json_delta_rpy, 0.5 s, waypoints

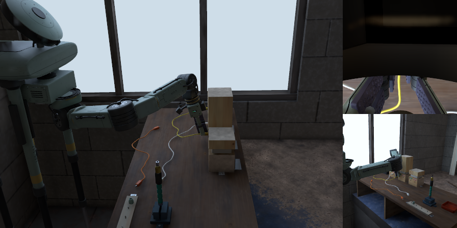R 774 199 62, 26 4 -96, 19 -98 1, 11. Base. Camera 1039 -1153 768, -26 87 -41, 96 27 -5

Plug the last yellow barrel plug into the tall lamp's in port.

{"arm": {"position": {"x": 14.0, "y": 2.1, "z": -0.9}, "rotation": {"roll": 0.6, "pitch": -1.7, "yaw": 0.2}, "grip": 0.00}, "base": {"forward": -0.2, "left": -0.1, "turn_left": 0.0}}
